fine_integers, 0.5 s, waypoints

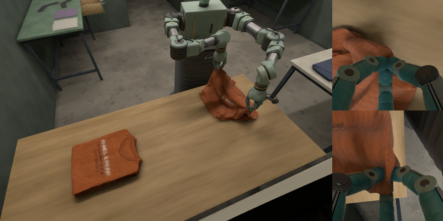R 310 81 181, -5 17 -98, -91 40 11, 1, tips 0 -12 146, 7 3 148, -6 2 148. L 667 164 162, 15 4 -99, 87 -47 11, 0, tips 0 7 148, 7 -3 147, -6 -7 149. Base. Camera 1174 -368 893, -61 5 -79, 11 99 -2
31002,8094,18144,-16750,25843,2592,131,0,-1163,14568,712,277,14751,-647,168,14753,66670,16420,16194,26532,15905,2259,0,0,694,14801,700,-329,14716,-605,-700,14852,0,0,0

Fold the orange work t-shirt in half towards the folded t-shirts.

32360,2853,22914,-16624,25685,3357,4079,0,1615,12685,-2902,-1733,11253,3043,-1788,11165,67771,11495,20787,26255,15734,3434,4655,0,-2568,12444,-2849,1646,11246,3062,1731,11097,-11,18,2
